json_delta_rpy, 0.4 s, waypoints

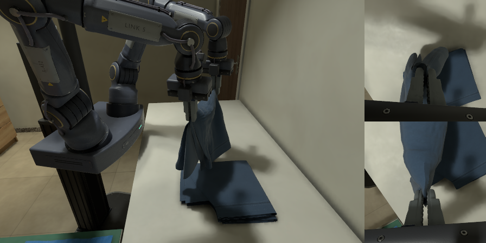R 455 -185 1099, 3 17 -98, 98 -18 0, 6. L 515 50 1100, 2 8 -100, 97 -23 0, 5. Base. Camera 537 -718 1364, -18 87 -46, 98 19 -1

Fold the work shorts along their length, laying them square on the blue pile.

{"right": {"position": {"x": 0.1, "y": 0.3, "z": 0.4}, "rotation": {"roll": -0.1, "pitch": 0.0, "yaw": -0.1}, "grip": 0.04}, "left": {"position": {"x": 0.2, "y": 0.7, "z": 0.2}, "rotation": {"roll": 0.1, "pitch": 0.0, "yaw": -0.1}, "grip": 0.03}, "base": {"forward": 1.6, "left": -2.8, "turn_left": -4.1}}
